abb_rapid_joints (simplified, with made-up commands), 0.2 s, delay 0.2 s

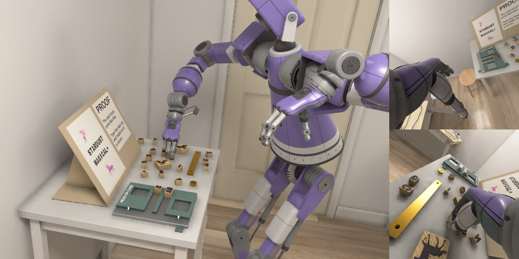R joints 65 75 -84 116 75 -25 -21, 352 -226 25, 0 0 -100, 53 85 0, 10, tips 15 28 125, 16 62 126, 7 44 73, -10 41 64. L joints 109 122 -60 141 105 -71 13, 269 359 363, 0 0 -100, -98 17 0, 96, tips 15 12 123, 21 -106 124, 4 -106 125, -13 -107 122. Torso joints 476. Base. Camera 824 1068 747, -36 -84 -40, -93 36 8
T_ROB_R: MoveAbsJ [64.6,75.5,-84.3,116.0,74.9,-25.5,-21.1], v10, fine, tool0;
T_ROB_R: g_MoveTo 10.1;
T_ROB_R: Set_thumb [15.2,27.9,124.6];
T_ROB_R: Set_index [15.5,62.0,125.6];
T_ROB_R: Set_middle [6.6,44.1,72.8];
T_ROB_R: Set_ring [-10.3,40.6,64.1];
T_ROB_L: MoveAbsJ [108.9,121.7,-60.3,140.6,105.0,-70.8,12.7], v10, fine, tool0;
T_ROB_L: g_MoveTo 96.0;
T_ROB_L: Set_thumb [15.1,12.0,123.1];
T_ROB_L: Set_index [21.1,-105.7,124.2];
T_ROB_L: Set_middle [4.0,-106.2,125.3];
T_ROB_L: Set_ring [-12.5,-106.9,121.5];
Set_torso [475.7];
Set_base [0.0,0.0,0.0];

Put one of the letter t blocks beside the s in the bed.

T_ROB_R: MoveAbsJ [66.1,78.0,-82.3,120.1,74.2,-28.3,-17.4], v100, fine, tool0;
T_ROB_R: g_MoveTo 0.0;
T_ROB_R: Set_thumb [16.0,40.3,121.2];
T_ROB_R: Set_index [17.4,50.5,121.7];
T_ROB_R: Set_middle [6.6,44.1,68.8];
T_ROB_R: Set_ring [-10.3,40.6,60.2];
T_ROB_L: Set_index [21.1,-105.6,124.2];
Set_base [-0.1,-0.1,0.0];
